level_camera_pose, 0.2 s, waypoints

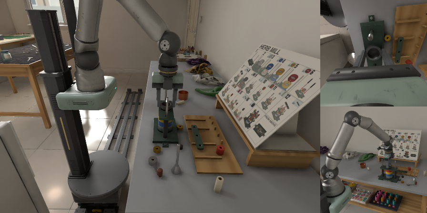R 33 309 608, 0 100 0, 100 0 0, 47. Base. Camera 1240, 1 47 88, 100 -3 0
R508577402500600500600500500047 B500500500

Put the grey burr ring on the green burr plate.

R509579402500600500600500500037
